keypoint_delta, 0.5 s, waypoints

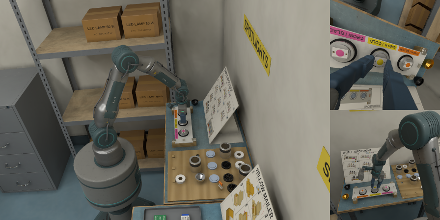R -1 1106 1401, 0 97 24, 2 -24 97, 28. Base. Camera 1183, -6 60 80, 99 10 0

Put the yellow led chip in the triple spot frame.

R502504505500499508500500499 B500500500
